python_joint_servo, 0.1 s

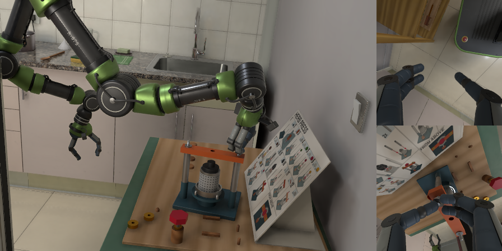R joints 25 32 78 39 -97 126, 621 -394 1029, -10 11 -99, -75 -66 1, 3, tips 0 -10 128, 12 9 130, -12 11 131. L joints 3 -29 100 0 -97 0, 232 228 742, 25 1 -97, -97 -5 -25, 59, tips 0 39 145, 12 -37 146, -12 -37 146. Torso joints 728. Base. Camera 156 -1387 1500, 28 89 -35, 96 -26 9
right.servo_j([0.444, 0.553, 1.364, 0.686, -1.688, 2.199])
right.gripper.move(0.003)
right.move_thumb(0.000, -0.010, 0.128)
right.move_index(0.012, 0.009, 0.130)
right.move_middle(-0.012, 0.011, 0.131)
left.servo_j([0.048, -0.500, 1.739, -0.002, -1.687, 0.000])
left.gripper.move(0.059)
left.move_thumb(0.000, 0.039, 0.145)
left.move_index(0.012, -0.037, 0.146)
left.move_middle(-0.012, -0.037, 0.146)
torso.move(0.728)
base.move(0.000, 0.000, 0.000)

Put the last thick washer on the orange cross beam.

right.servo_j([0.443, 0.552, 1.350, 0.685, -1.676, 2.190])
right.gripper.move(0.001)
right.move_thumb(0.000, -0.010, 0.127)
right.move_index(0.012, 0.008, 0.130)
right.move_middle(-0.012, 0.009, 0.129)
left.servo_j([0.047, -0.499, 1.738, -0.002, -1.688, 0.001])
left.gripper.move(0.060)
left.move_index(0.012, -0.038, 0.147)
left.move_middle(-0.012, -0.038, 0.147)
